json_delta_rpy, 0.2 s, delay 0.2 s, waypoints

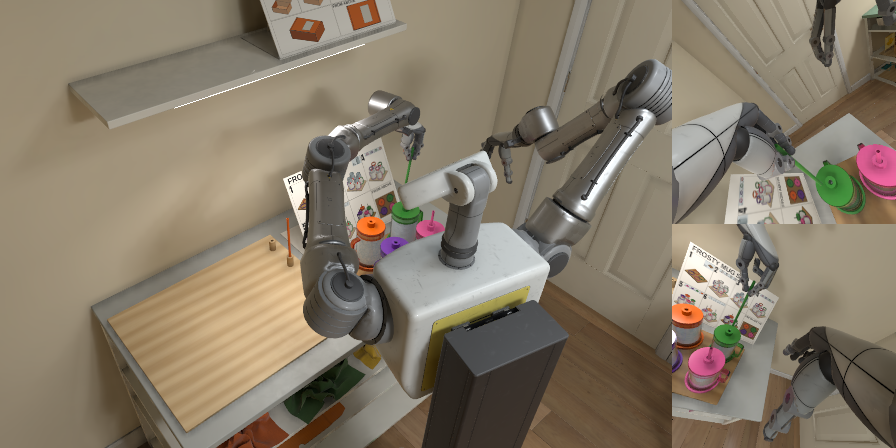R 490 -464 386, 0 0 -100, 100 0 0, 104, tips 9 -10 133, 25 112 135, 7 113 135, -11 113 131. L 677 -295 368, 2 -3 -100, -26 96 -3, 0, tips 17 -42 134, 26 -58 136, 7 -52 135, -11 -44 67. Base. Camera -547 536 1320, 69 -33 -64, -42 -91 1

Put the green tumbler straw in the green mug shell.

{"right": {"position": {"x": -0.3, "y": -1.1, "z": -0.1}, "rotation": {"roll": 0.0, "pitch": -0.1, "yaw": 0.0}}, "left": {"position": {"x": -18.2, "y": 1.7, "z": -2.0}, "rotation": {"roll": -0.4, "pitch": 0.4, "yaw": 0.0}, "thumb": {"thumb_x": -1.2, "thumb_y": -2.3, "thumb_z": -0.4}, "index": {"index_x": 0.1, "index_y": 1.4, "index_z": -0.3}, "middle": {"middle_x": 0.1, "middle_y": -0.9, "middle_z": 1.0}, "ring": {"ring_x": 0.0, "ring_y": 0.5, "ring_z": 0.7}}, "base": {"forward": -0.1, "left": -0.9, "turn_left": 0.0}}
